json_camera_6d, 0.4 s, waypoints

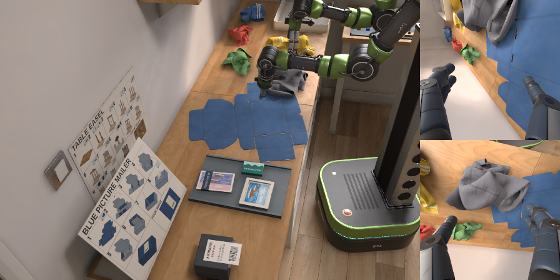R 379 -455 1846, -4 70 71, -5 71 -70, 120, tips 0 -69 146, 12 68 147, -12 68 147. L 225 -258 1730, 0 -7 100, 2 100 7, 120, tips 0 69 146, 12 -68 146, -12 -68 146. Base. Camera 1221, -10 -71 -70
{"right": {"position": [0.379, -0.455, 1.846], "rotation": [0.998, 0.058, -0.007, -0.046, 0.713, -0.700], "gripper": 0.120, "thumb": [0.000, -0.069, 0.146], "index": [0.012, 0.068, 0.147], "middle": [-0.012, 0.068, 0.147]}, "left": {"position": [0.225, -0.258, 1.730], "rotation": [1.000, -0.016, 0.001, 0.016, 0.997, 0.071], "gripper": 0.120, "thumb": [0.000, 0.069, 0.146], "index": [0.012, -0.068, 0.146], "middle": [-0.012, -0.068, 0.146]}, "base": [0.000, 0.000, 0.000]}

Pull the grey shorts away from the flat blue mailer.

{"right": {"position": [0.379, -0.454, 1.844], "rotation": [0.998, 0.058, -0.006, -0.046, 0.715, -0.698], "gripper": 0.120, "thumb": [0.000, -0.069, 0.146], "index": [0.012, 0.068, 0.147], "middle": [-0.012, 0.068, 0.147]}, "left": {"position": [0.225, -0.256, 1.729], "rotation": [1.000, -0.016, 0.001, 0.016, 0.997, 0.073], "gripper": 0.120, "thumb": [0.000, 0.069, 0.145], "index": [0.012, -0.068, 0.146], "middle": [-0.012, -0.068, 0.146]}, "base": [-0.003, -0.012, 0.007]}
